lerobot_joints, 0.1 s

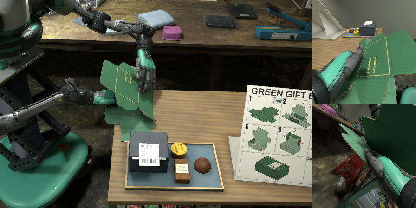R joints 41 37 -63 113 25 -36 23, 468 45 771, 25 29 -92, 60 70 39, 29, tips 56 104 74, 27 143 97, 4 153 102, -18 145 98, -40 122 85. L joints 40 42 -25 100 83 -70 0, 516 131 866, -25 -44 -86, -82 57 -6, 0, tips 55 -104 74, 21 -106 124, 5 -110 126, -13 -107 122, -35 -113 96. Torso joints 204. Base. Camera 976 -829 1639, -27 72 -64, 92 39 6
{"right_j1.pos": 41.0, "right_j2.pos": 37.1, "right_j3.pos": -62.6, "right_j4.pos": 112.6, "right_j5.pos": 24.7, "right_j6.pos": -35.8, "right_j7.pos": 22.7, "right_grip.pos": 30, "right_thumb_x.pos": 55.5, "right_thumb_y.pos": 103.9, "right_thumb_z.pos": 74.4, "right_index_x.pos": 26.7, "right_index_y.pos": 143.4, "right_index_z.pos": 97.1, "right_middle_x.pos": 3.8, "right_middle_y.pos": 152.9, "right_middle_z.pos": 102.1, "right_ring_x.pos": -17.6, "right_ring_y.pos": 144.9, "right_ring_z.pos": 97.7, "right_little_x.pos": -40.0, "right_little_y.pos": 122.4, "right_little_z.pos": 84.9, "left_j1.pos": 39.5, "left_j2.pos": 42.3, "left_j3.pos": -25.0, "left_j4.pos": 99.6, "left_j5.pos": 83.0, "left_j6.pos": -69.8, "left_j7.pos": 0.0, "left_grip.pos": 0, "left_thumb_x.pos": 55.5, "left_thumb_y.pos": -103.9, "left_thumb_z.pos": 74.3, "left_index_x.pos": 21.3, "left_index_y.pos": -106.2, "left_index_z.pos": 124.0, "left_middle_x.pos": 4.7, "left_middle_y.pos": -109.9, "left_middle_z.pos": 125.8, "left_ring_x.pos": -12.6, "left_ring_y.pos": -106.6, "left_ring_z.pos": 121.6, "left_little_x.pos": -35.4, "left_little_y.pos": -112.7, "left_little_z.pos": 96.2, "t1.pos": 203.7, "forward.pos": 0.0, "left.pos": 0.0, "turn_left.pos": 0.0}

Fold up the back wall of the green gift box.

{"right_j1.pos": 43.5, "right_j2.pos": 36.1, "right_j3.pos": -64.5, "right_j4.pos": 110.7, "right_j5.pos": 28.2, "right_j6.pos": -38.7, "right_j7.pos": 21.1, "right_grip.pos": 15, "right_thumb_x.pos": 56.3, "right_thumb_y.pos": 103.9, "right_thumb_z.pos": 74.1, "right_index_x.pos": 27.9, "right_index_y.pos": 140.3, "right_index_z.pos": 100.1, "right_middle_x.pos": 6.9, "right_middle_y.pos": 139.9, "right_middle_z.pos": 115.0, "right_ring_x.pos": -16.6, "right_ring_y.pos": 143.9, "right_ring_z.pos": 98.7, "right_little_x.pos": -39.4, "right_little_y.pos": 122.3, "right_little_z.pos": 85.6, "left_j1.pos": 40.7, "left_j2.pos": 41.5, "left_j3.pos": -28.8, "left_j4.pos": 99.2, "left_j5.pos": 78.6, "left_j6.pos": -70.3, "left_j7.pos": -2.2, "left_grip.pos": 1, "left_thumb_x.pos": 55.0, "left_thumb_y.pos": -103.8, "left_thumb_z.pos": 73.9, "left_index_x.pos": 21.2, "left_index_y.pos": -106.5, "left_index_z.pos": 124.2, "left_middle_x.pos": 2.7, "left_middle_y.pos": -95.8, "left_middle_z.pos": 127.8, "left_ring_x.pos": -13.1, "left_ring_y.pos": -106.7, "left_ring_z.pos": 121.5, "left_little_x.pos": -35.7, "left_little_y.pos": -114.8, "left_little_z.pos": 94.3, "t1.pos": 202.4, "forward.pos": -0.1, "left.pos": -0.1, "turn_left.pos": 0.0}
